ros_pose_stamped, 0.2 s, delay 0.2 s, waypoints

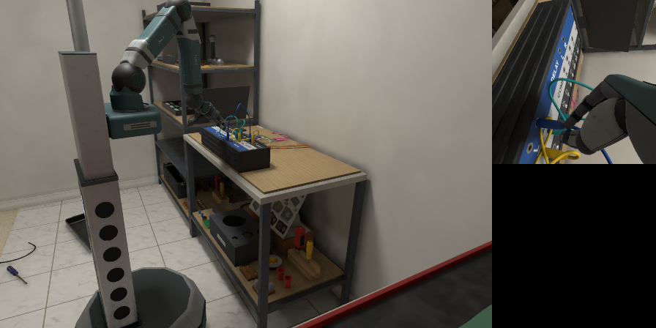R 508 129 948, 58 -31 -75, 53 84 6, 0, tips 13 35 124, 17 51 123, 6 43 70. Base. Camera -189 -1231 1339, 48 80 -35, 86 -51 0
pose: {position: {x: 0.5076, y: 0.1288, z: 0.9484}, orientation: {x: 0.270, y: 0.896, z: -0.071, w: 0.344}}
gripper: {position: 0.0000}
thumb: {thumb_x: 0.0134, thumb_y: 0.0347, thumb_z: 0.1239}
index: {index_x: 0.0171, index_y: 0.0513, index_z: 0.1226}
middle: {middle_x: 0.0064, middle_y: 0.0434, middle_z: 0.0704}
base: {forward: 0.0000, left: 0.0000, turn_left: 0.000}

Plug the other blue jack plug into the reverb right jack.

pose: {position: {x: 0.5115, y: 0.1292, z: 0.9477}, orientation: {x: 0.270, y: 0.896, z: -0.073, w: 0.344}}
gripper: {position: 0.0129}
thumb: {thumb_x: 0.0159, thumb_y: 0.0282, thumb_z: 0.1245}
index: {index_x: 0.0141, index_y: 0.0707, index_z: 0.1251}
middle: {middle_x: 0.0064, middle_y: 0.0433, middle_z: 0.0726}
base: {forward: 0.0001, left: 0.0000, turn_left: 0.000}
